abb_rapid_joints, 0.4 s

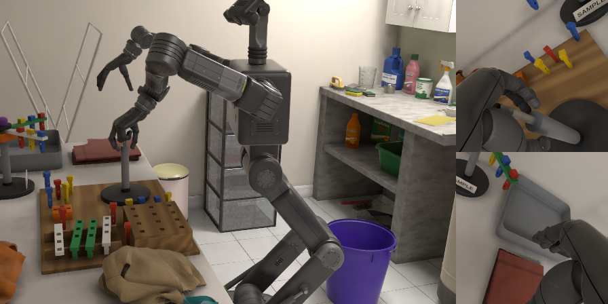R joints 101 65 -79 106 -105 80 -138, 498 -317 1125, 0 0 -100, 100 0 0, 96, tips 15 -12 123, 21 106 124, 4 106 125, -13 107 122, -28 104 102. L joints 119 12 -120 113 72 -75 123, 443 29 996, 1 -2 -100, -94 -33 0, 35, tips 15 -21 125, 23 -72 125, 6 -72 125, -10 -40 66, -22 -39 59. Torso joints 316. Base. Camera 324 1787 1542, -12 -94 -30, -99 12 4
T_ROB_R: MoveAbsJ [100.8,65.1,-78.7,106.4,-104.9,80.0,-138.5], vmax, fine, tool0;
T_ROB_R: g_MoveTo 96.0;
T_ROB_R: Set_thumb [15.0,-12.0,123.1];
T_ROB_R: Set_index [21.1,105.6,124.2];
T_ROB_R: Set_middle [4.0,106.3,125.3];
T_ROB_R: Set_ring [-12.5,106.7,121.6];
T_ROB_R: Set_little [-28.1,104.4,102.2];
T_ROB_L: MoveAbsJ [119.3,12.4,-120.3,112.8,72.0,-74.7,122.6], vmax, fine, tool0;
T_ROB_L: g_MoveTo 35.5;
T_ROB_L: Set_thumb [15.2,-21.4,124.7];
T_ROB_L: Set_index [23.4,-72.0,125.5];
T_ROB_L: Set_middle [6.3,-71.8,125.2];
T_ROB_L: Set_ring [-10.0,-40.5,65.7];
T_ROB_L: Set_little [-21.7,-39.1,59.3];
Set_torso [316.5];
Set_base [0.0,0.0,0.0];

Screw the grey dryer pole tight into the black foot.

T_ROB_R: MoveAbsJ [100.9,65.1,-78.6,106.5,-104.8,80.2,-138.4], vmax, fine, tool0;
T_ROB_R: Set_thumb [14.9,-12.0,123.1];
T_ROB_L: MoveAbsJ [113.0,1.2,-116.2,91.6,95.0,-97.9,152.6], vmax, fine, tool0;
T_ROB_L: g_MoveTo 35.9;
T_ROB_L: Set_thumb [14.9,-20.9,124.9];
T_ROB_L: Set_index [23.4,-72.1,125.5];
T_ROB_L: Set_middle [6.2,-72.3,125.2];
T_ROB_L: Set_little [-21.5,-39.1,59.4];
